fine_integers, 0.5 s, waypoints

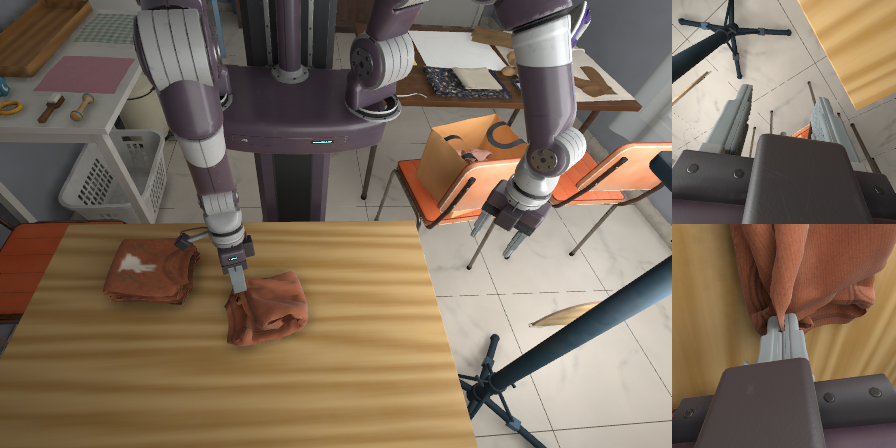R 369 -116 824, 34 7 -94, 90 27 34, 4. L 372 408 989, 1 0 -100, -71 -70 -1, 60. Base. Camera 759 20 1528, -62 11 -78, 7 99 8
36852,-11616,82430,17243,23148,3853,367,37208,40825,98851,-28941,12042,-92,5964,0,0,0

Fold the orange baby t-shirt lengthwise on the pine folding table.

35965,-12139,81779,16433,22044,5544,42,37236,40813,98854,-28939,12042,-96,5964,-2,-2,0
